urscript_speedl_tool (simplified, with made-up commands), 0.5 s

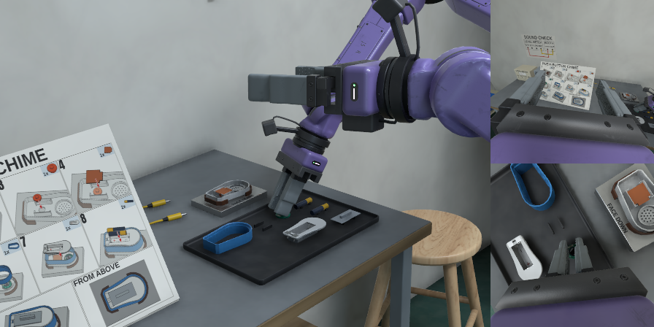R 38 659 1409, -45 87 -21, -41 0 91, 16. L 32 259 875, -85 8 52, 53 17 83, 94. Base. Camera 684, -2 37 93, 100 4 0

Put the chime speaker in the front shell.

right: speedl(in_tool([0.047, 0.081, -0.041, 0.00, 0.00, -0.02]), a=5)
right: rq_move(225)
left: speedl(in_tool([0.000, 0.000, 0.000, 0.00, 0.00, 0.00]), a=5)
left: rq_move(0)
set_base([0.000, 0.000, 0.000])
